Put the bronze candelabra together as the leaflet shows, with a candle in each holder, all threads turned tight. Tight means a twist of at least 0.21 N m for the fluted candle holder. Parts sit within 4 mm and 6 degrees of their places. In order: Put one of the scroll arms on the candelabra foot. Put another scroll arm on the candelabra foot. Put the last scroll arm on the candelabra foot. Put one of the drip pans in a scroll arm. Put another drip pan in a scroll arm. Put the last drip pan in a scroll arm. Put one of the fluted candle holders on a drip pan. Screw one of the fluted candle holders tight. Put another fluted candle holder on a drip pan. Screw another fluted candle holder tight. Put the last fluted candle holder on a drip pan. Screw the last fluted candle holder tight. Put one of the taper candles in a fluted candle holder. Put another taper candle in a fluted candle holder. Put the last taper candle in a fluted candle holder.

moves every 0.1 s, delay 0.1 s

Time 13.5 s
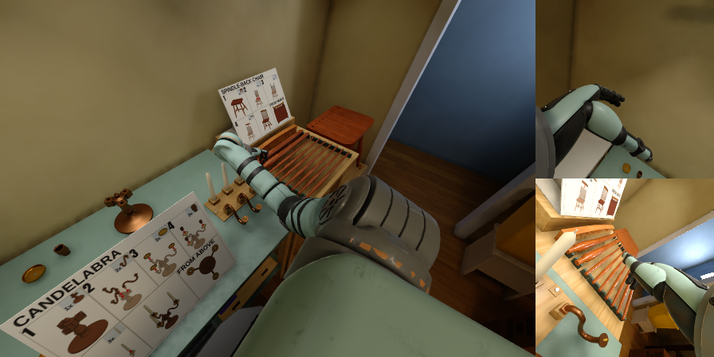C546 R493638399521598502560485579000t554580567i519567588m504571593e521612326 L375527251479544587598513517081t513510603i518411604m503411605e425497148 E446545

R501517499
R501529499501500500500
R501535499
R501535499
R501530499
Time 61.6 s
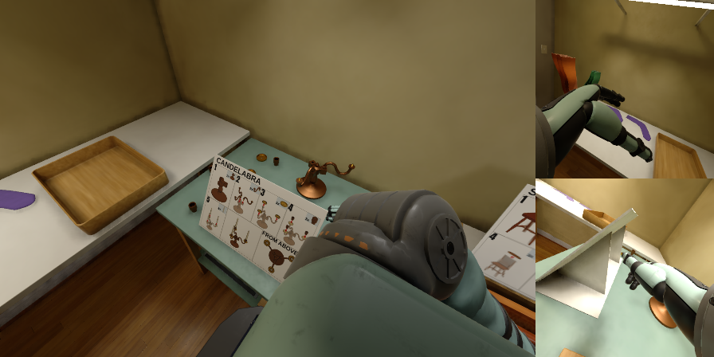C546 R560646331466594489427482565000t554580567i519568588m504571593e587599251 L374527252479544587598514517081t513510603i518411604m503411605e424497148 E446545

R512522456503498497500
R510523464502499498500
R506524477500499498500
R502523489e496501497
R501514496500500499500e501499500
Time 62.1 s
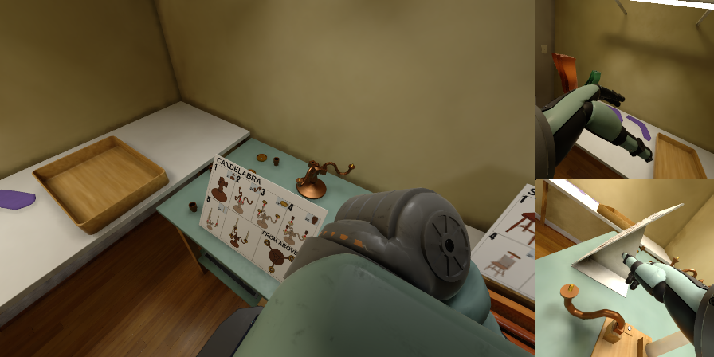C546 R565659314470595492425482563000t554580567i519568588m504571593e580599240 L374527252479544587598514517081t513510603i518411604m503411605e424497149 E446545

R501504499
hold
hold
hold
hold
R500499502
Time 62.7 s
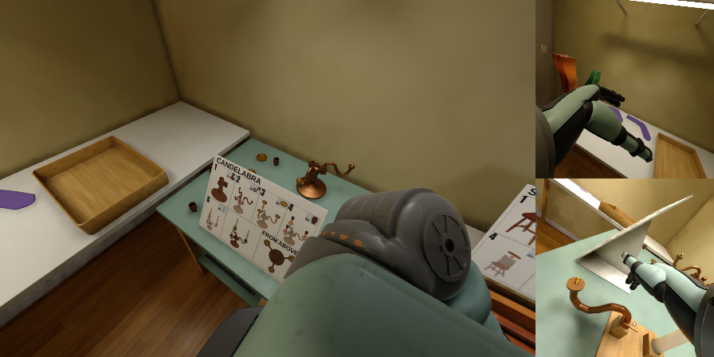C546 R565660314471595492425482563000t554580567i519568588m504571593e580599240 L374527252479544587598514517081t513510603i518411604m503411605e424497148 E446545

R500500503
hold
hold
hold
R500510500
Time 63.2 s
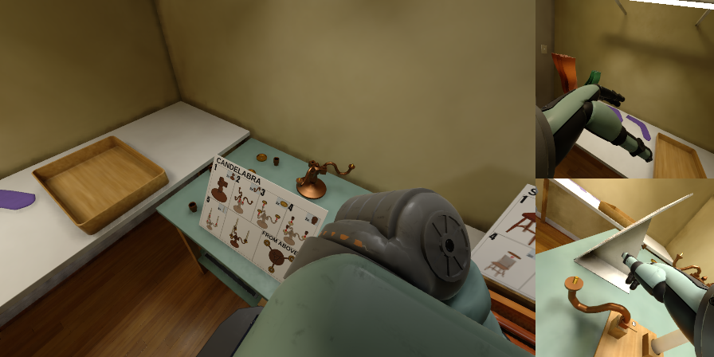C546 R565660314471595492425482563000t554580567i519568588m504571593e580599240 L374527252479544587598514517081t513510603i518411604m503411605e424497148 E446545

R501522499499499499500
R501526499
R501525500
R501521500
R501516499
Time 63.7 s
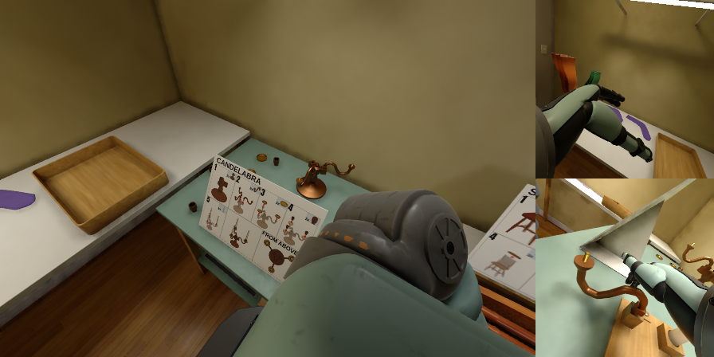C546 R566674314471595491424483563000t554580567i519568588m504571593e577604244 L374527252479544587598514517081t513510603i518411604m503411605e424497148 E446545

R501508499
R500502500
hold
hold
Ri500493497m500493497
Ri500489494m500488494
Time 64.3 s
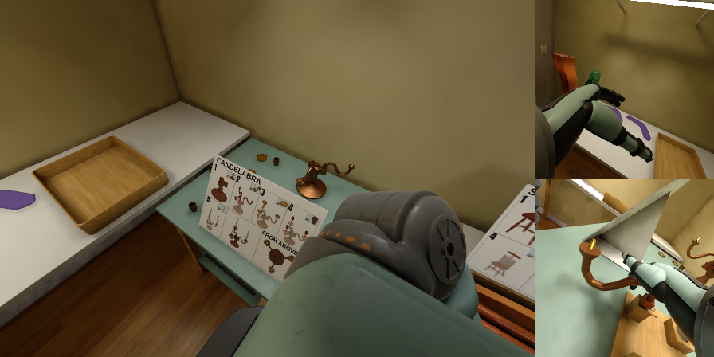C546 R566676314472595491424483563000t554580567i519568588m504571593e576605245 L374527252479544587598514517081t513510603i518411604m503411605e424497148 E446545

Ri500489494m500488493
Ri499491493m500489492
Ri499492492m500491492
Ri500493492m500492491
Ri500494492m500493491
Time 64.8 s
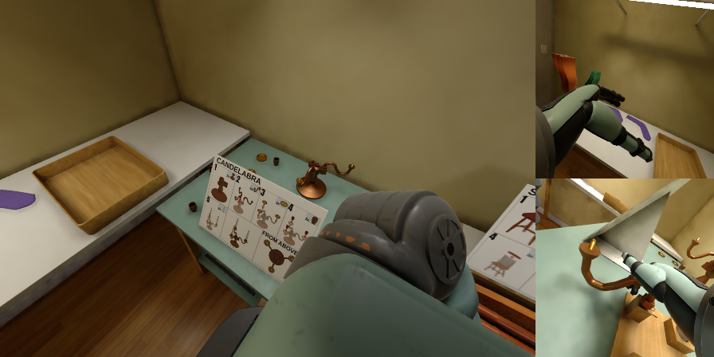C546 R566676314472595491424484563000t554580567i518552577m504553582e576605245 L374527252479544587598514517081t513510603i518411604m503411605e424497148 E446545

Ri500495492m500494491
Ri500495491m500494490
Ri500495491m500494490
Ri500501501m500495490
Ri501500500
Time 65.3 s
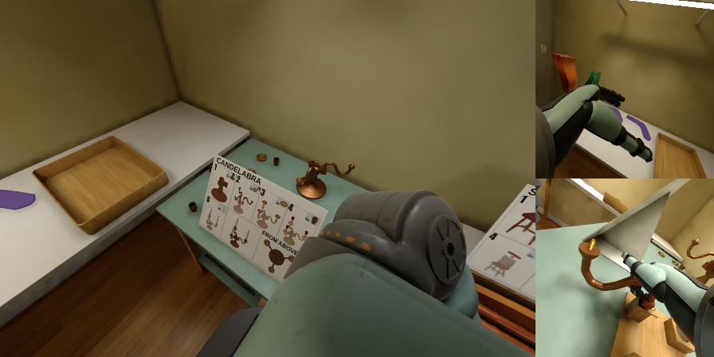C546 R566676313472595491424484563000t554580567i519544565m504544567e576605245 L374527252479544587598514517081t513510603i518411604m503411605e424497148 E446545

Ri500500499m500500499
Rt498501500i500499498m500500499
Rt497502500i500499497m500500498
Rt496502499i500499496m500500497
Rm500500496
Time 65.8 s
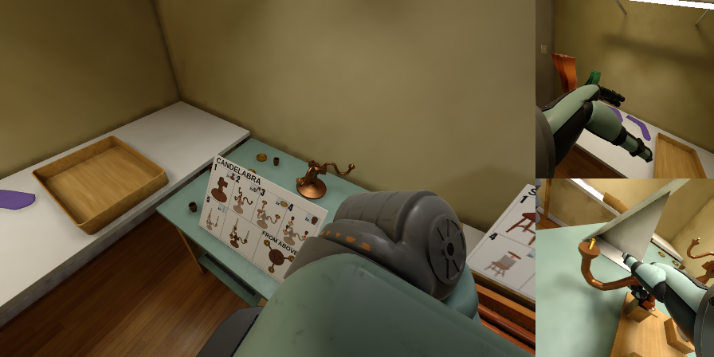C546 R566676313472595491424484563000t552582567i519544565m504542561e576605245 L374527252479544587598514517081t513510603i518411604m503411605e424497148 E446545

Ri500499496
R500498500t497501500i500499496m500500496
R500499500t497501499i500499496m500500496
Ri500499496m500500496
R500499500t498501499i500499496m500500496
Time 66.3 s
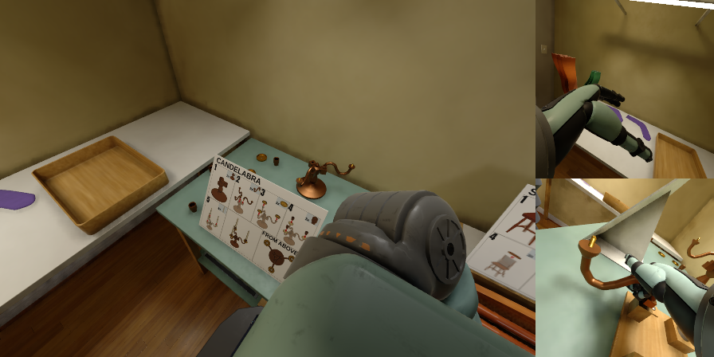C546 R566677313472595491424484563000t547583566i519543561m504542556e576606246 L374527252479544587598514517081t513510603i518411604m503411605e424497148 E446545

Rt498501500
R500499500
Rm500500498
Ri500500498
R499499501
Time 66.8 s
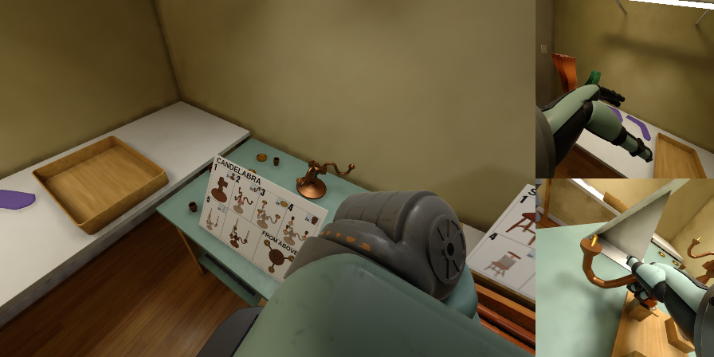C546 R567677313472596491424483563000t545584565i519542558m504541553e576606246 L374527252479544587598514517081t513510603i518411604m503411605e424497148 E446545

Rm500500498
R500499500i500500498
hold
Rm500500498
Ri500500498
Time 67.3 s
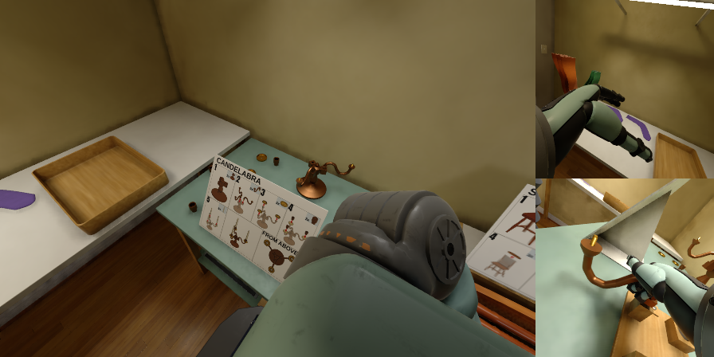C546 R567677313472596491424483563000t545585565i519541557m504540552e576606246 L374527252479544587598514517081t513510603i518411604m503411605e424497148 E446545

hold
Rm500500498
Ri500500498
hold
R499497501m500501498
R499495501i501500498
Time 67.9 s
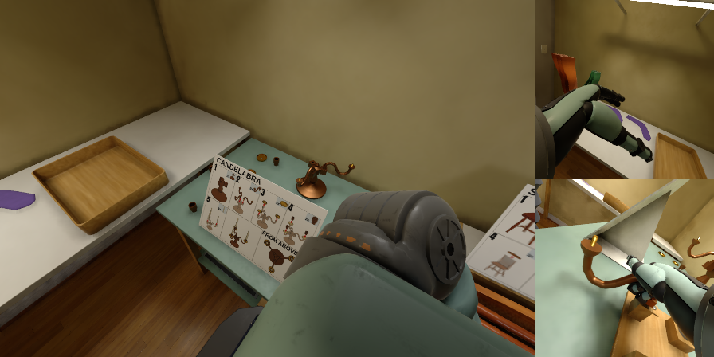C546 R567677313472595491424484563000t545585565i519540555m504539550e576606246 L374527252479544587598514517081t513510603i518411604m503411605e424497148 E446545

R499494500
R499493500t501499500m500501500
R499492501m500501499
R499491500i500501498
R499491500
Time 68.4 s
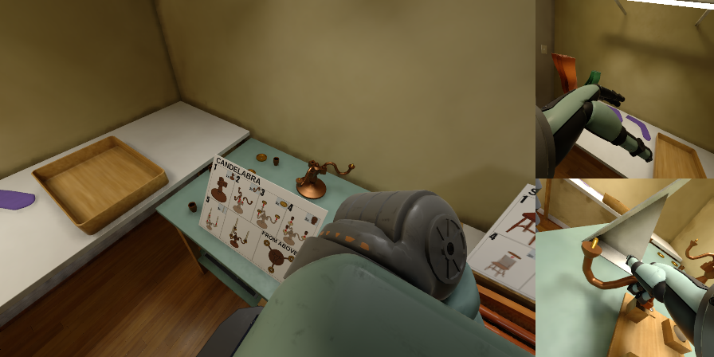C546 R566674313471595491424483563000t546584565i519539554m504539549e577604244 L374527252479544587598514517081t513510603i518411604m503411605e423497148 E446545

R499491500m500501498
R499491500t499500500i500501498
R499492500i500501496m500502496
R500493500i500501497m500501497
R500494500
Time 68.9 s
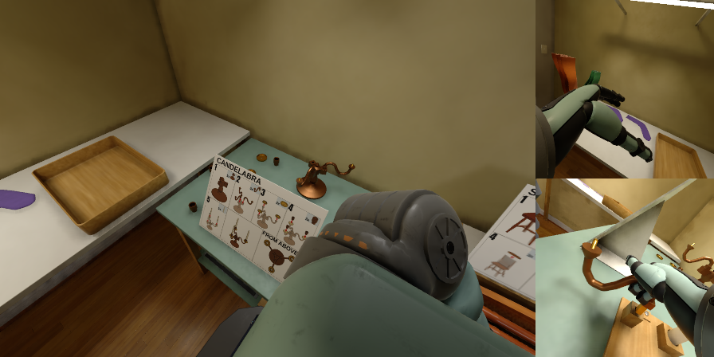C546 R567671314472596491424484563000t545584565i519539550m504539547e578603243 L374527252479544587598514517081t513510603i518411604m503411605e424497148 E446545

R500495500i500500498m500501498
hold
Ri500501500m500501500
Ri500501500m500501500
R499497501i500501499m500501499
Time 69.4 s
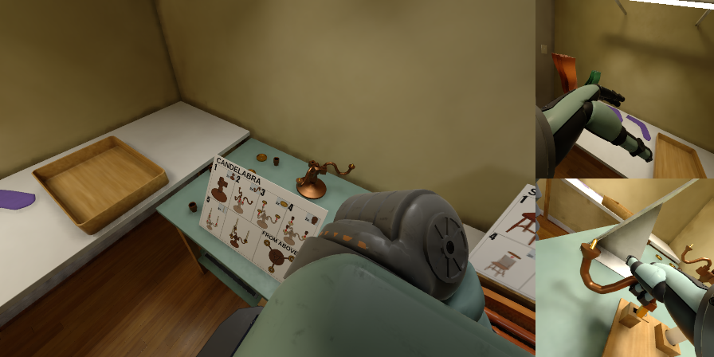C546 R567670313472596491424484563000t545584565i519539550m504538547e578602243 L374527252479544587598514517081t513510603i518411604m503411605e424497148 E446545

R499490501
R500483501e501495494
R500480500500501500500i500501498e502494494
R500482500i500502497m500503498
R499489501
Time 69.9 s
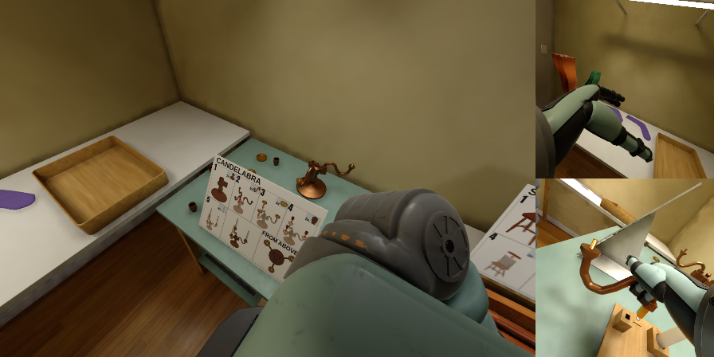C546 R566662314472596491425484564000t545584565i519539548m504538546e579599240 L374527252479544587598514517081t513510603i518411604m503411605e424497148 E446545

R500495501
hold
hold
R506484502500503500500
R514468504499506501500
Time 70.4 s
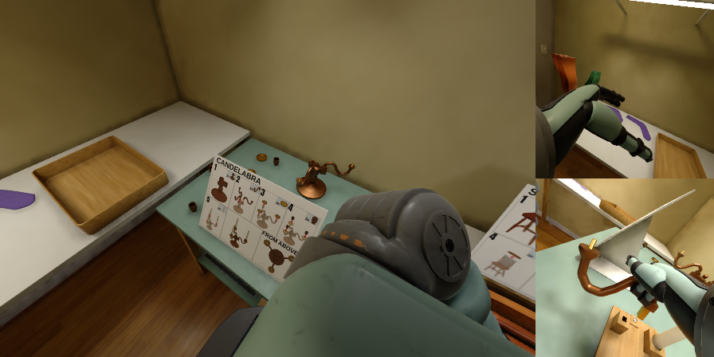C546 R568659314472596492426484565000t545584565i519539547m504538545e581597239 L374527252479544587598514517081t513510603i518411604m503411605e424497148 E446545

R519458505499509501500
R522452507500511501500
R524448509500512502500e513476493
R525447511500513502500e506486495
R525449516500516502500e500500500
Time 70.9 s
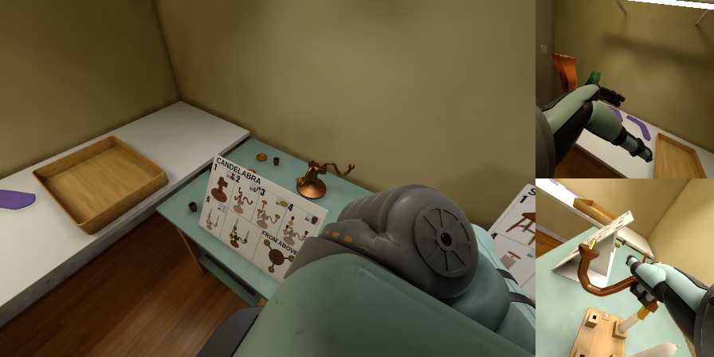C546 R580633319469595497441483579000t545584565i519539547m504538545e587586235 L374527252479544587598514517081t513510603i518411604m503411605e424497148 E446545

R526451522500519502500e499510507
R527455528500521502500e500517516
R528460533500524502500e503518523
R530468540500526502500e508512526
R531477545501527502500
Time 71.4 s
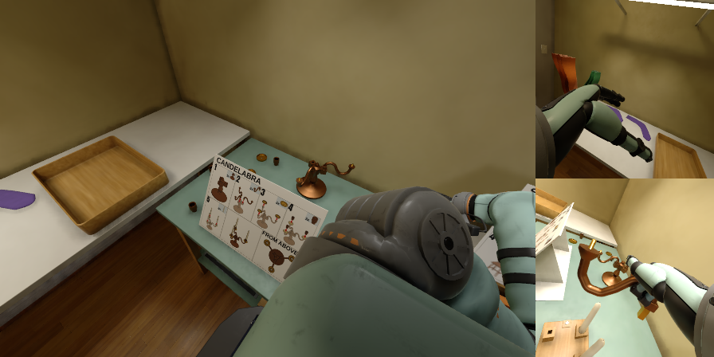C546 R596610335467594510479482596000t545584565i519539547m504538545e590591245 L374527252479544587598514517081t513510603i518411604m503411605e424497148 E446545

R530487549502527502500
R529495552502527502500
R527500553502527501500e506511538
R524503554502527500500e502514541
R521506555502528500500e498515543
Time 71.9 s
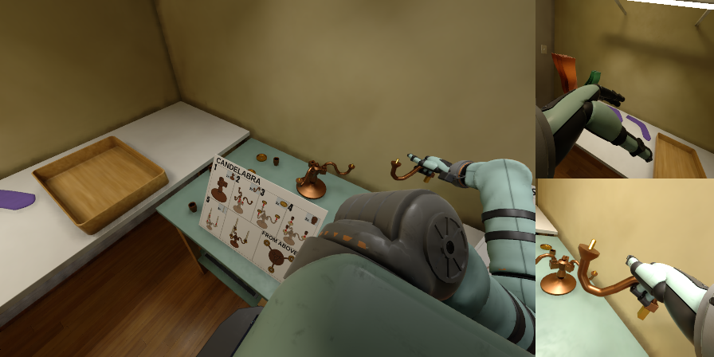C546 R612608364472592527528481594000t545584565i519539547m504538545e595594264 L374527252479544587598514517081t513510603i518411604m503411605e424497148 E446545

R516508554503528500500e493517546
R507508551503528500500e486521546
R497508547502528499500e478524547
R484508542502528499500
R472509537503528499500
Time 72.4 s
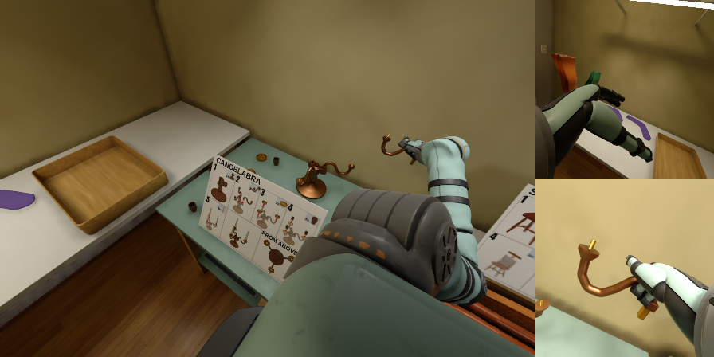C546 R614613391488590541571479567000t545584565i519539547m504538545e587605290 L374527252479544587598514517081t513510603i518411604m503411605e424497148 E446545

R459512530503527498500
R450515524502524498500
R448515517502519499500
R452514511501514499500
R460512507501511499500
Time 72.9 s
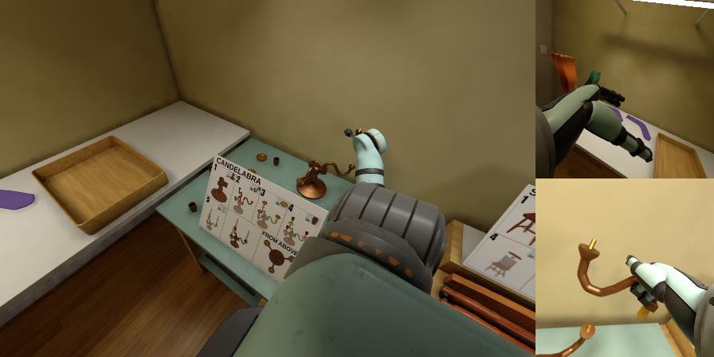C546 R591622403506589546591476533000t545584565i519539547m504538545e560618306 L374527252479544587598514517081t513510603i518411604m503411605e424497148 E446545

R470509505501508500500
R483504502500504500500
hold
hold
hold
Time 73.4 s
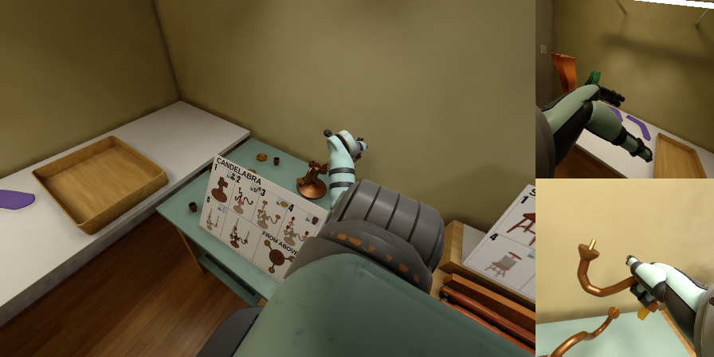C546 R583625404510588546594476526000t545584565i519539547m504538545e551620309 L374527252479544587598514517081t513510603i518411604m503411605e424497148 E446545

hold
hold
R500497498
R500497497
hold
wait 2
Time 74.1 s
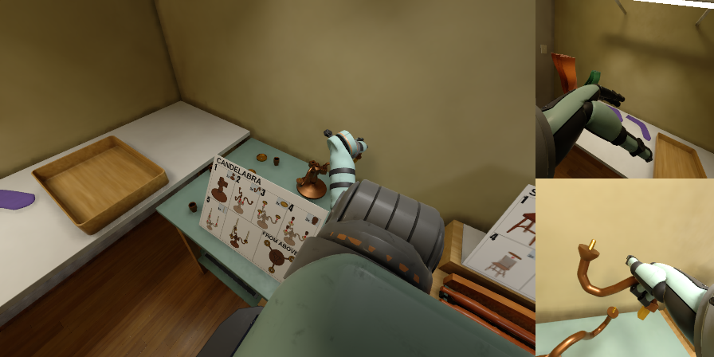C546 R583625404510588546594476526000t545584565i519539547m504538545e551620308 L374527252479544587598514517081t513510603i518411604m503411605e424497148 E446545

R500495499e495499501 L500496499
R500489499e480495504 L501490498e501492500
R500482499e468487507 L501482498e501484499
R499476499e465480509 L500476498e502478500
R499473499e468476509 L499475498e502477500
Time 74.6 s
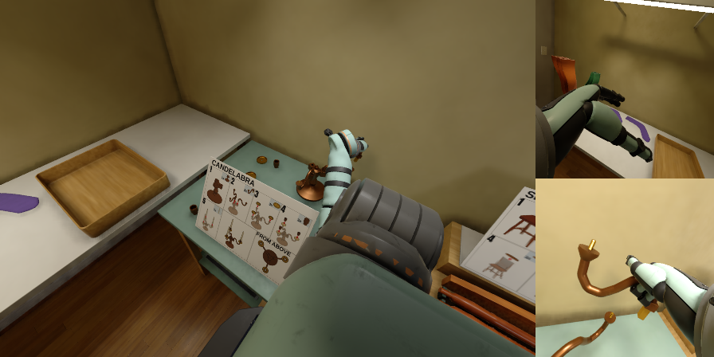C546 R582623405509588546594476526000t545584565i519539547m504538545e538621312 L374526252479544587598514517081t513510603i518411604m503411605e424497148 E446545

R499475499e474476507 L499477498e501478501
R500479499e479476505 L499479499e501478501
R500479499e481476505 L500480499e500479501
R500479499e479474506 L500480499e500480501
R500482499e478474506 L500483499e499480501
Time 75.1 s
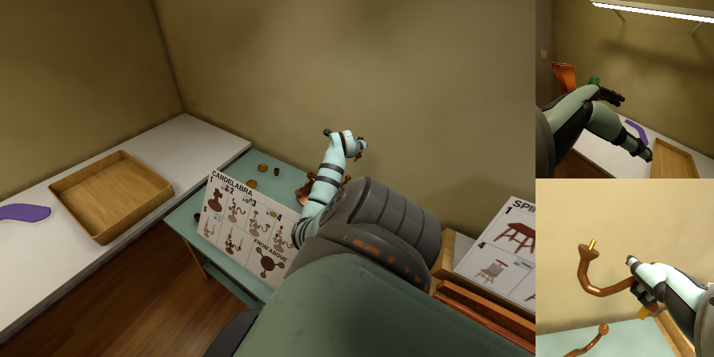C545 R580623406510588546594476526000t545584565i519539547m504538545e524619317 L372526253479544587598514517081t513510603i518411604m503411605e423496150 E446545

R500488499e480477505 L500490498e497485501
Re486488504
hold
R500499498 L500500499
hold
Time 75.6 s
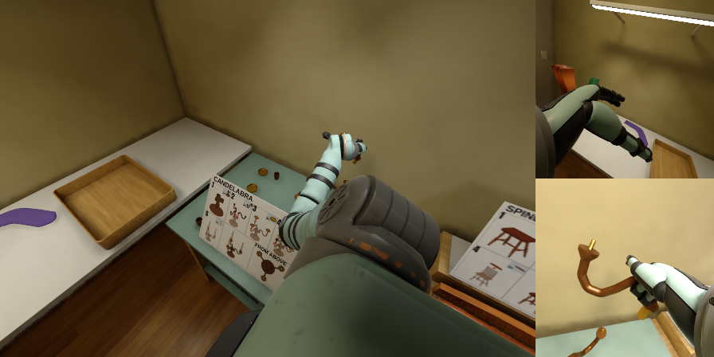C545 R580625406510588546593476526000t545584565i519539547m504538545e519617319 L372528254479544587598513517081t513510603i518411604m503411605e422497150 E446545

hold
B504500500
B517499500
B531497501
B541497501
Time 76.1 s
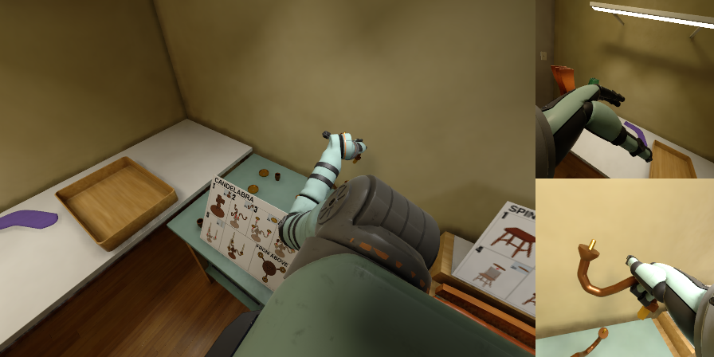C545 R579625407509588546594477526000t545584565i519539547m504538545e515617322 L371527254478543588597514517081t513510603i518411604m503411605e419497154 E446545

B543497501
B536497501
B521499500
hold
hold
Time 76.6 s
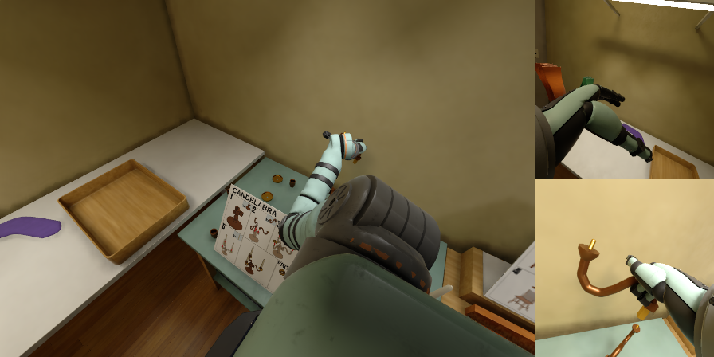C546 R583626404511589545593475526000t545584565i519539547m504538545e524617315 L373529253479545587598513517081t513510603i518411604m503411605e427497145 E446545

hold
hold
hold
hold
hold
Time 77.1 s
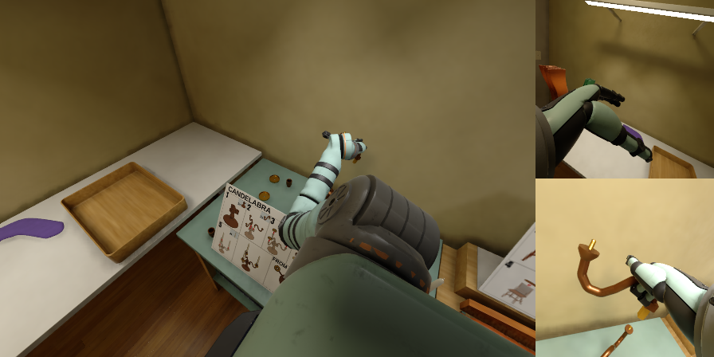C545 R580625406510588546593476526000t545584565i519539547m504538545e518617320 L371528254479544587598514517081t513510603i518411604m503411605e421497151 E446545

hold
hold
hold
R502497497e492496504 L503498496
Re478489511
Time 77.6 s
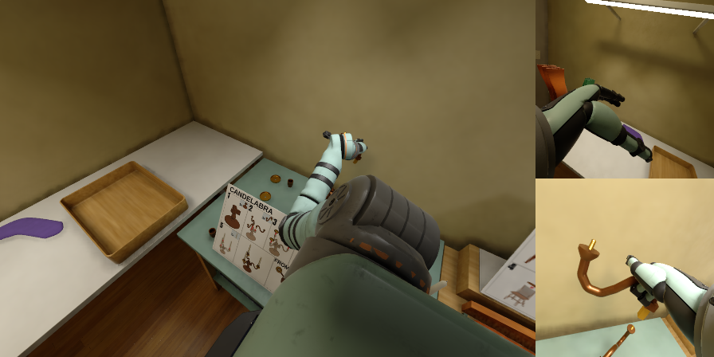C545 R580625406510588546594476526000t545584565i519539547m504538545e516616321 L372528254479544587598514517081t513510603i518411604m503411605e421497151 E446545

Re470482516
Re469478518
Re471475518
Re477477516
hold
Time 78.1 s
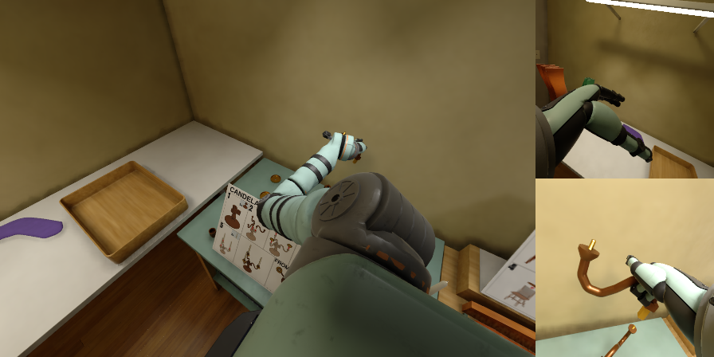C545 R580625406510588546593476526000t545584565i519539547m504538545e503605328 L372528254479544587598513517081t513510603i518411604m503411605e423497150 E446545

hold
hold
hold
R499495500
R499481499
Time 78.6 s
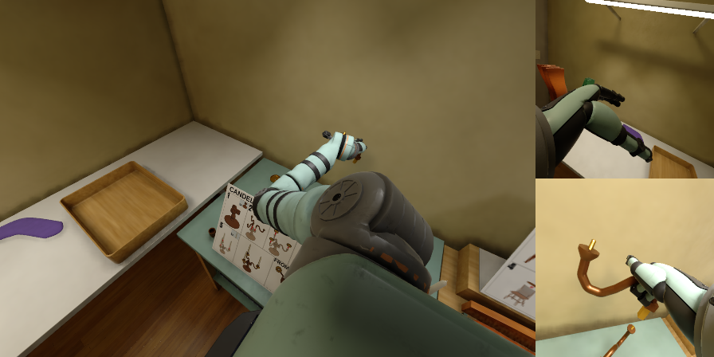C545 R580625406510588546593476526000t545584565i519539547m504538545e501604329 L371528254479544587598514517081t513510603i518411604m503411605e422497150 E446545

R500465499
R501452498
R501445498
R501440498
R501438498
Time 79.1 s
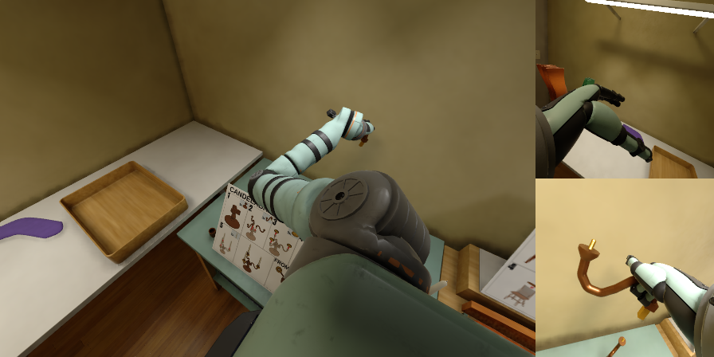C545 R580599406510588546593476526000t545584565i519539547m504538545e498591339 L371528254479544587598514517081t513510603i518411604m503411605e422497150 E446545

R501437499
R500437499
R500439499
R501442498
R501448498
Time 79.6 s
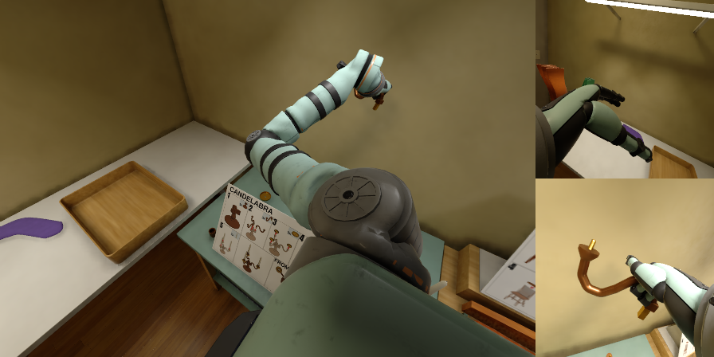C545 R580566406510589545594476526000t545584565i519539547m504538545e498569349 L372528254479544587598514517081t513510603i518411604m503411605e422497150 E446545

R501455498
R501465498
R500474498e505486504
R500484499
hold
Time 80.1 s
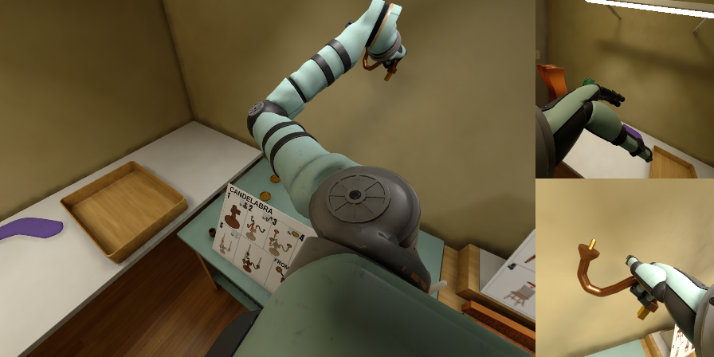C545 R580550406510589545594476526000t545584565i519539547m504538545e500559352 L371528254479544587598514517081t513510603i518411604m503411605e422497150 E446545

hold
hold
hold
R500496499
R498493503500501500500e507505502
R495490509500502500500e513511503
